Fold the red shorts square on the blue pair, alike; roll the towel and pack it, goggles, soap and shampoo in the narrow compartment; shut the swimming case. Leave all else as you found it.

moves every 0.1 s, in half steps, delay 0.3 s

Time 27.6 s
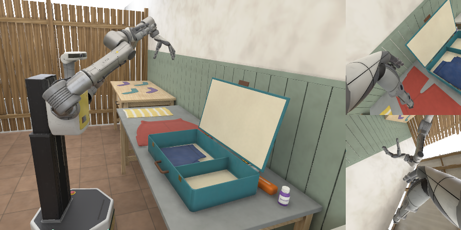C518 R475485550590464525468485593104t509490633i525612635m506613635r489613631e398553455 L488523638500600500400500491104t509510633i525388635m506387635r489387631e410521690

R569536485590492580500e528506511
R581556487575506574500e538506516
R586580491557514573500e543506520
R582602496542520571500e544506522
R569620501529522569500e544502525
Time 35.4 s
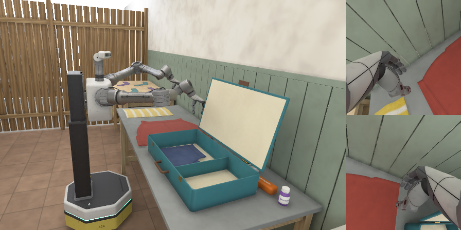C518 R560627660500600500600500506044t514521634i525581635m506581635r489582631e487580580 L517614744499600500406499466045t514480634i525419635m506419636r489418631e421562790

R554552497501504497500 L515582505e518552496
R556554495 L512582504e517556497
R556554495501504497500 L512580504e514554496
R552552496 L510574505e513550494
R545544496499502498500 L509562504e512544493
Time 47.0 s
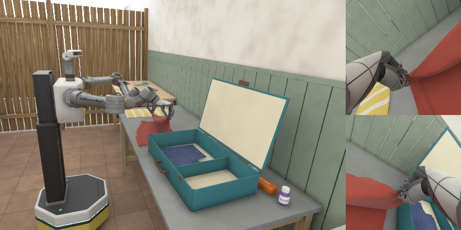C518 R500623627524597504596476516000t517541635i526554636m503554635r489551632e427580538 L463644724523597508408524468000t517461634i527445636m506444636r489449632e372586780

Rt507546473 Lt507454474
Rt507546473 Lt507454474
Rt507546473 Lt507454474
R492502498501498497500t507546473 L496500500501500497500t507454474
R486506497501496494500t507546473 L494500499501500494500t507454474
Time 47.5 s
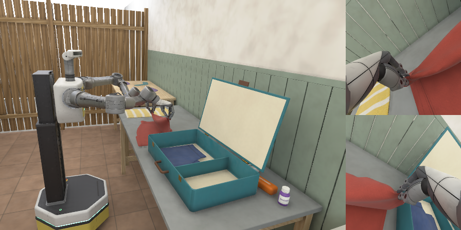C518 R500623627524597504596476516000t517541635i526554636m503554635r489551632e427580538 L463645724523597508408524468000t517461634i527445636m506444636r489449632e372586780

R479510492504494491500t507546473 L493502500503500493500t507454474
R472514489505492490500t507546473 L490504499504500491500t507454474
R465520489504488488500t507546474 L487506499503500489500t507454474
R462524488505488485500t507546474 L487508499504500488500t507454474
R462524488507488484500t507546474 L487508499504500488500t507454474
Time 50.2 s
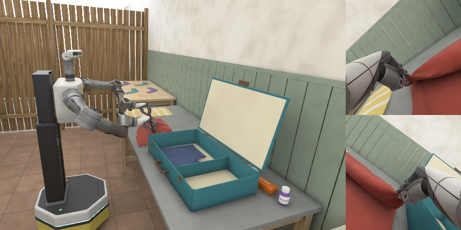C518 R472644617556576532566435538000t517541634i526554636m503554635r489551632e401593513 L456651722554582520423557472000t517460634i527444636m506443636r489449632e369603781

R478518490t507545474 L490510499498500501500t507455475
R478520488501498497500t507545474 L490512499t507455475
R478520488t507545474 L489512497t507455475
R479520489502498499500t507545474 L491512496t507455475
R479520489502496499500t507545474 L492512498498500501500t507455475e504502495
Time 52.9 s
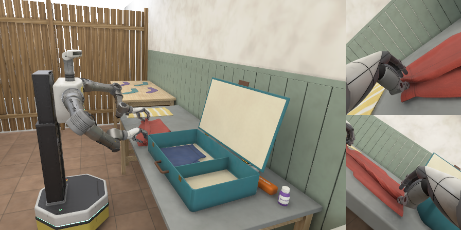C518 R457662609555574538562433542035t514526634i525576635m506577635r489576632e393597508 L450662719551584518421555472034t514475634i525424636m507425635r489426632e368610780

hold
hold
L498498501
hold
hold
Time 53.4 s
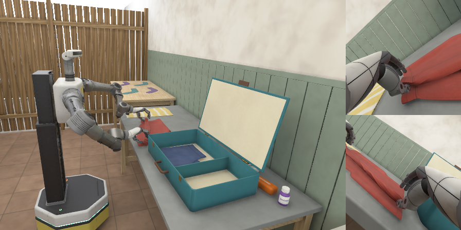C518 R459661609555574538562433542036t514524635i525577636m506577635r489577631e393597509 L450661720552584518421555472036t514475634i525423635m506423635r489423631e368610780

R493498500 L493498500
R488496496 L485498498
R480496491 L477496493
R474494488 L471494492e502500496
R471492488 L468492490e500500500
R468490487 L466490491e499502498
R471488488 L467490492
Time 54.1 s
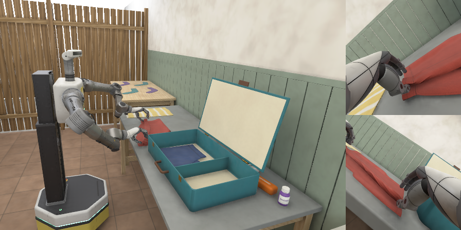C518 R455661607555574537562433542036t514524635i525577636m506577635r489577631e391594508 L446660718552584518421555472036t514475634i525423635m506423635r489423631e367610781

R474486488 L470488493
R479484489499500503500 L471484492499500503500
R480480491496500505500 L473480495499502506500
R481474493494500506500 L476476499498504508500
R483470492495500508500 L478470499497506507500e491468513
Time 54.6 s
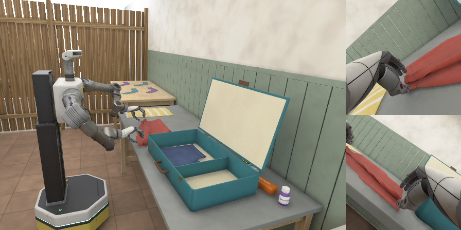C518 R448657604555575537562434542036t514524635i525577636m506577635r489577631e388587506 L438657716551584518421554472036t514475634i525423635m506423635r489423631e366611782

R487468491495500508500 L481470500497504507500
R490470495496500505500 L484472501497504507500
R493476497498500504500 L488476500
R496482498497500502500 L493482500499502503500
R497490499498500501500 L496490500
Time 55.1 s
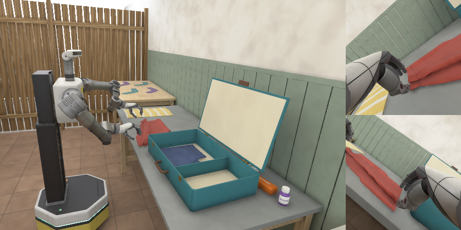C518 R444650601550580534566440545036t514524635i525577636m506577635r489577631e385573507 L432650715546588514416548474036t514475634i525423635m506423635r489423631e364604785

hold
hold
R509498506498500501500i500501500m500501500r500501500 L506498501t500502500i500498500m500498500r500498500
R522498512498500504500t499496500i500504500m500504500r500504500 L514498500499500503500t499505499i500495500m500495500r500494500
R538498516496500505500t499493500i500508500m500508500r500508500 L528500499497502507500t499508499i500492500m500492500r500491500
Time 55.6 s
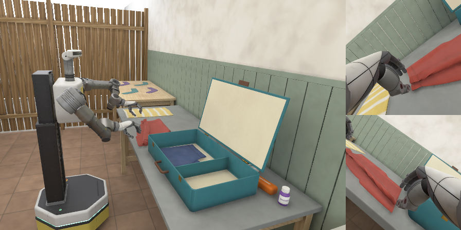C518 R444648601549581533567441545036t514524635i525577636m506577635r489577631e384570507 L432648715545588514415547474036t514475634i525423635m506423635r489423631e363602785

R550496520495500508500t498490500i500510500m500510500r500510500 L534498498498504508500t498510500i500490500m500490500r500490500e513476494
R556496526494500509500t498489500i500511500m500511500r500511500 L540496496498504508500t498511500i500489500m500489500r500489500
R559496529494500509500t498489500i500511500m500511500r500511500 L542496495496502509500t498511500i500489500m500489500r500489500
R555496527494502509500t498489499i500511500m500511500r500511500 L540496496496502512500t498510500i500490500m500490500r500490500
R545494526492502510500m500507500 L535496495496504512500
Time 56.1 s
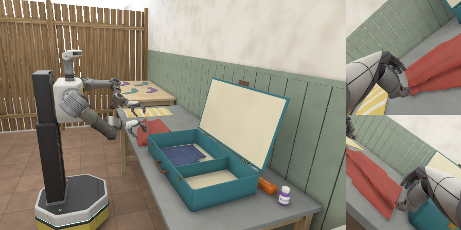C518 R455649606543585530571447548058t513514635i525588636m507588635r489589632e388577508 L440648714540591512412541476059t512487634i525411635m506411635r489411632e366598784

R532494525492502510500 L526498493497504511500
R521494522492502510500 L522498493497504511500e518480487
R511498521491508515500 L518498491495504515500e519476488
R505500523488512519500e542504526 L517500489495504518500e515476486
R498506527488514519500e549506533 L514504489495504518500
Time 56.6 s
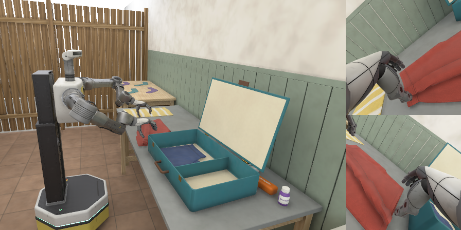C518 R467648612534591524576458550079t511503634i525599636m507598635r489599632e397583511 L449649712529595508407530477079t511497634i525401635m506401635r489401632e371593781

R497504530488514519500e551510532 L514502489496504517500
R494510532488512522500e553516540 L512508490496504519500
R496510531488512522500 L511508491496504519500
R496512531489514521500 L509512492496504519500
R495514529488514519500 L508512495496504519500
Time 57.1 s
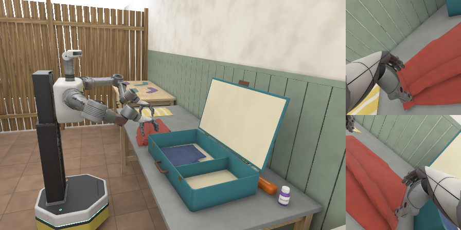C518 R467651620516598510589482543079t511503634i525599636m507599635r489600632e410585519 L453651708510600502402510480079t511497634i525401635m506401635r489401632e375588777

R496514524488510522500 L503514498496504519500
R496514519488508522500 L502516499496504519500
R493516516489504524500 L500518500497502518500
R493520511492502524500 L497520499497502518500
R493520507492500521500 L494522501497504518500
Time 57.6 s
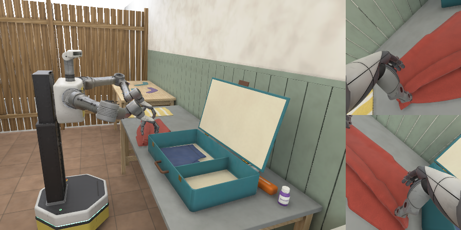C518 R465655625497600499594503535079t511503634i525599636m507599635r489600632e422588531 L455655707492600499402492484079t511497634i525401635m506401635r489401632e379585774

R493518504493500519500 L494520501496504517500
R495512503494500513500 L494516501499502513500
R495508503496500509500 L494510499500500507500
L496504500499500503500
R498498501498500501500
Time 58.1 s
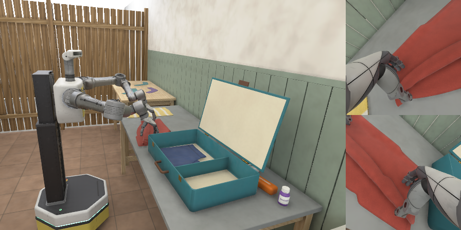C518 R463661627478597492591523533079t511503634i525599636m507599635r489600632e427588537 L453661707476597496404476487079t511497634i525401635m506401635r489401632e382586771

hold
R497498502 L498498501500500500500
hold
hold
R494498499 L494498499
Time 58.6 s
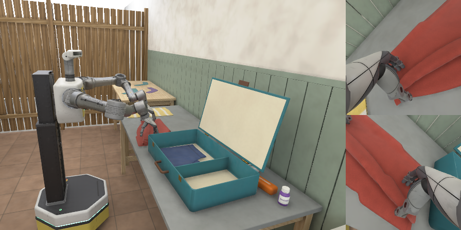C518 R463662627476597491591526533079t511503634i525599636m507599635r489600632e428588538 L453662707474597496404474487079t511497634i525401635m506401635r489401632e382586770

R492500498 L490500499
R486500497 L486500500
R482500497 L481500500e496494505
R479500497 L477500498
R476500496 L475500497
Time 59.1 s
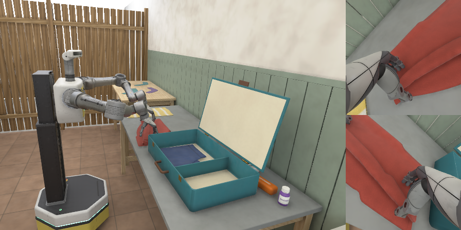C518 R462662626476597491591526533079t511503634i525599636m507599635r489600632e427588537 L452662706475597496404474487079t511497634i525401635m506401635r489401632e381586771

R475500494 L475502497
R475498494 L475500497
R475498494 L475498497
R473498495 L477498498
R473498495 L477498498
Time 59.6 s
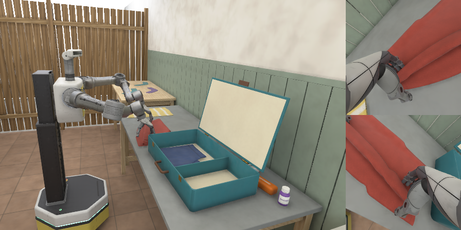C518 R455662625476597491591526533079t511503634i525599636m507599635r489600632e425588535 L445662705475597496404474487079t511497634i525401635m506401635r489401632e379586773

R473498495 L475498497
R475498494 L475498497
R476498496 L477500498
R479500497 L479500497
R479500497 L482498497
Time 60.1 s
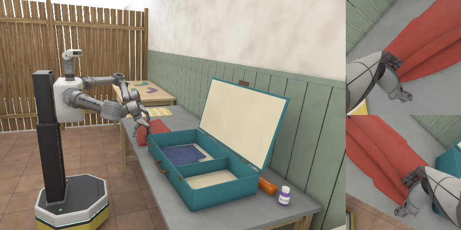C518 R449662623476597491591525533079t511503634i525599636m507599635r489600632e423588532 L439662704475597496404475487079t511497634i525401635m506401635r489401632e377586775

R483498496 L487498499
R489498497 L490498499
R493498500
hold
hold
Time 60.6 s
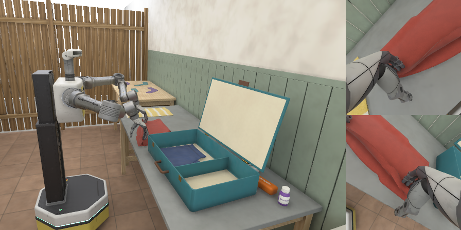C518 R445662622476597491591526533079t511503634i525599636m507599635r489600632e422588531 L436662704475597496404474487079t511497634i525401635m506401635r489401632e376586776

hold
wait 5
B492501500
B479502500
B467503500
B464503500
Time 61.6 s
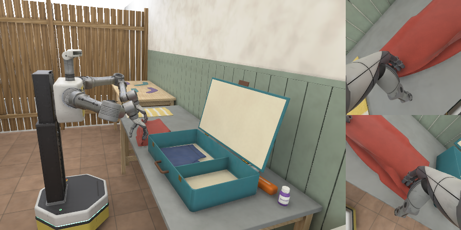C518 R444663622476597491591526533079t511503634i525599636m507599635r489600632e421588531 L435663703474597496404474487079t511497634i525401635m506401635r489401632e375586776

Ri500498499 B471502500
hold
hold
Ri500501500
hold
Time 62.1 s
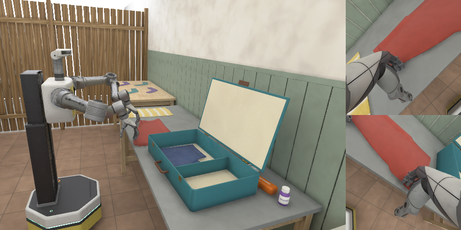C518 R428661618477597491591525533079t511503634i525598635m507599635r489600632e407588527 L419661699475597497404475487079t511497634i525401635m506401635r489400632e361586772

hold
hold
hold
hold
hold
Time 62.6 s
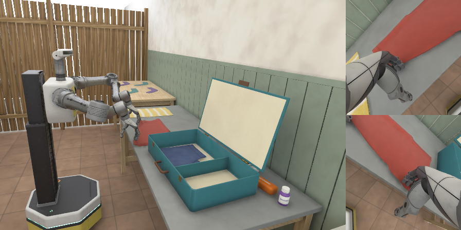C518 R430662618476597491591525533080t511503634i525599635m507599635r489600632e407588527 L420662699475597496404475487079t511497634i525401635m506401635r489400632e362586772

hold
R500498500 L497492502
R506498501 L498488504
R512498500 L500482504
R514498500 L501476506
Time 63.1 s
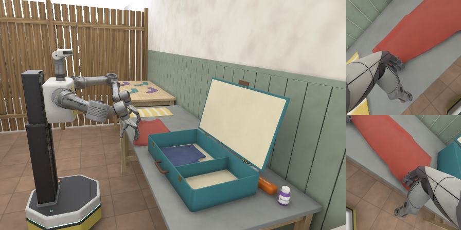C518 R430662618476597491591526533080t511503634i525599635m507599635r489600632e407588527 L421661700475597496404474487079t511497634i525401635m506401635r489400632e361586772

R519498500 L501472509
R521498499 L502468511
R519498500 L504468510
R517498501 L500474507
R512498500 L499482506
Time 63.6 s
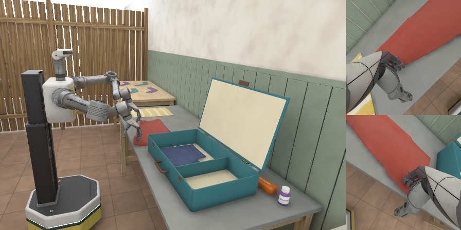C518 R435662618476597491591526533080t511503634i525599635m507599635r489600632e408588527 L422656701475597496404474487079t511497634i525401635m506401635r489400632e360582773

R507498500 L500486504
L499490503
hold
hold
hold
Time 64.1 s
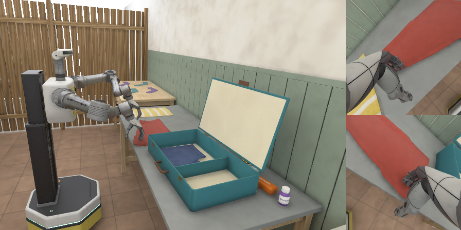C518 R439662618476597491591526533080t511503634i525599635m507599635r489600632e408588528 L422651703475597496404474487079t511497634i525401635m506401635r489400632e359579774

R507496500
R517494501
R528492504
R538490504
R545488505
R553488505
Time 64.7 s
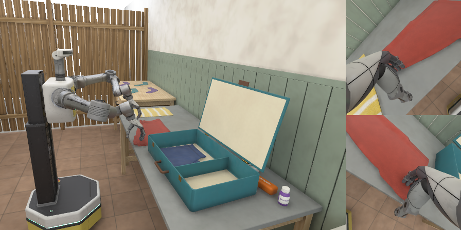C518 R443662618476597491591526533080t511503634i525599635m507599635r489600632e409587529 L422651703475597496404474487079t511497634i525401635m506401635r489400632e359579774

R555488508
R554492511
R555496513e521502527
R556496514e524500535
R558496518
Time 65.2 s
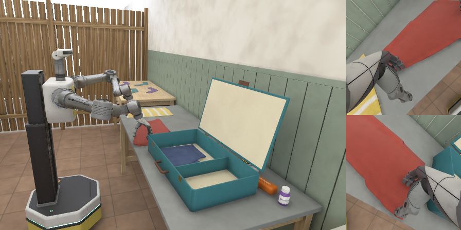C518 R456660620475597491591526533080t511503634i525599635m507599635r489600632e413587534 L422651703475597496404474487079t511497634i525401635m506401635r489400632e359579774

R559498519
R557502519
R553502516
R539504513
R525506510
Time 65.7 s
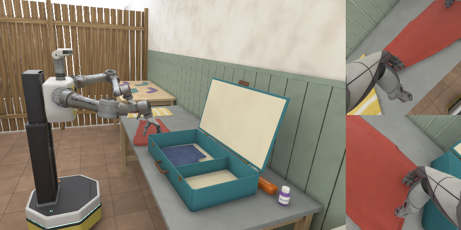C518 R472660624475596491591526533080t511503634i525599635m507599635r489600632e419589543 L422651703474597496404474487079t511497634i525401635m506401635r489400632e359578774

R513512506
R505516504
R501510502
hold
R497500499
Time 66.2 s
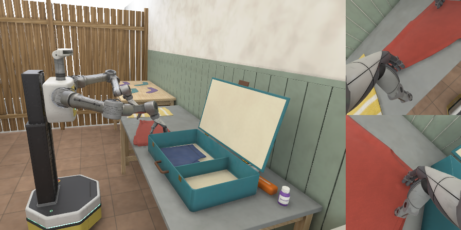C518 R481663627476597491591526533080t511503634i525599635m507599635r489600632e422592548 L422651703475597496404474487079t511497634i525401635m506401635r489400632e359578774

hold
hold
hold
R501498502
R504498502i500500501
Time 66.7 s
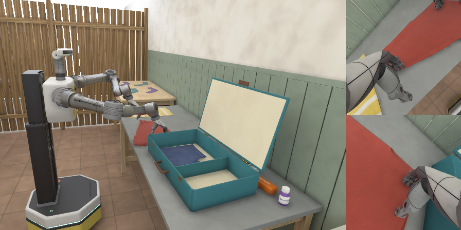C518 R481664627476597491591526533079t511503634i525599635m507599635r489600632e422592548 L422651703475597496404474487079t511497634i525401635m506401635r489400632e359578774

R507498503
R510498505
R513498506m500501500
R515498505
R515498505i500502499
R512498504
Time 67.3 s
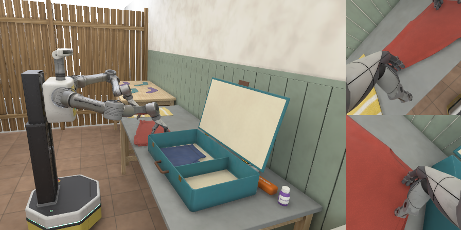C518 R483664627476597491591526533079t511503634i525597636m507598635r489600632e423593550 L422651703475597496404474487079t511497634i525401635m506401635r489400632e359578774

R509498504
R507498503i499502500
hold
hold
Ri500501500
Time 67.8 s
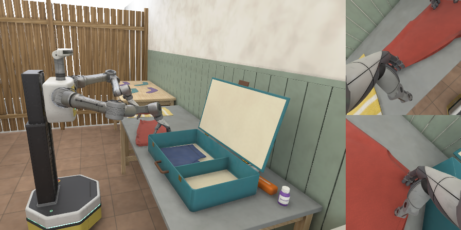C518 R487664628476597491591526533079t511503634i525598635m507598635r489600632e424593553 L422651703475597496404474487079t511497634i525401635m506401635r489400632e359578774

hold
R497496499
R497490499i501500500e504490507 L498492501
R498480501m500501500e504478507 L498480501e502482496
R498466501e501472506 L497466499e502468496
R498454501i500499500e503466505 L497454499e502462499
R496454500e501464506 L497456499e502462499
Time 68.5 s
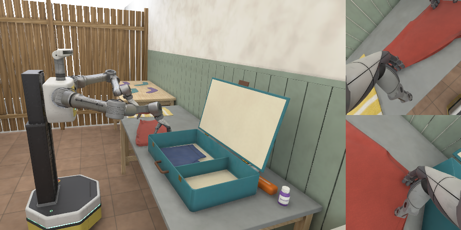C518 R488661628476597491591526533080t511503634i525599635m507599635r489600632e424590553 L422648703475597496404474487079t511497634i525401635m506401635r489400632e359577774

R497456502m500499500e501462506 L498458501e502462499
R498462501e503466508 L498462501e502466499
R498462501e501468506 L498462501e502466499
R497458499e501466506 L498460501e502464499
R497456499e501462506 L497458499e502462499
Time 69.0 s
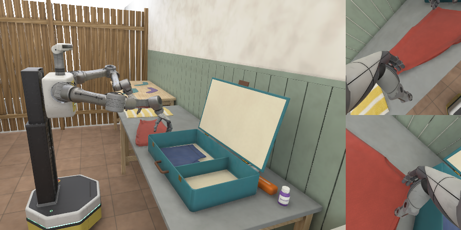C518 R488649628476597491591526533079t511503634i525599635m507599635r489600632e424580553 L422637703475597496404474487079t511497634i525401635m506401635r489400632e359566774

R498460501e503464508 L496460500e502464499
R497458502e503464508 L496458500e502462499
R497454502e501460506 L498456501e502460499
R497458499e501462506 L498458501e503462498
R497456499e501462506 L498456501e503460498
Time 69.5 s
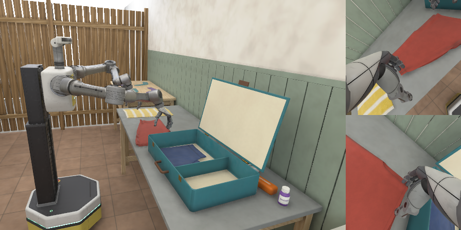C518 R488639628476597491591526533079t511503634i525599635m507598635r489600632e424569552 L422627703475597496404474487079t511497634i525401635m506401635r489400632e359554774

R498454501e503460508 L497456499e503458498
R498460501e503460508 L497460499e503462498
R496472500e503468508 L496472500e503470498
R497484499 L497486502
hold
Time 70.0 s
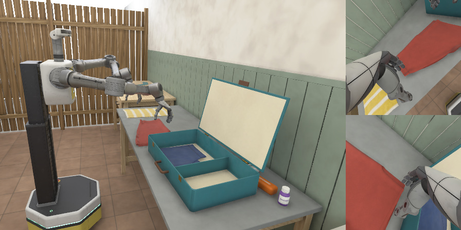C518 R488628628476597491591526533079t511503634i525599635m507598635r489600632e424557553 L422615703475597496404474487079t511497634i525401635m506401635r489400632e359543774

L498498501
hold
hold
hold
R497496502 B501501497
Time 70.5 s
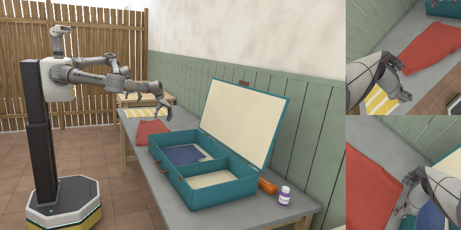C518 R488626628476597491591526533079t511503634i525599635m507598635r489600632e424555553 L422614703474597496404474487079t511497634i525401635m506401635r489400632e359541774

B503505489
B506509479
B509513468
B513517459
B516522450
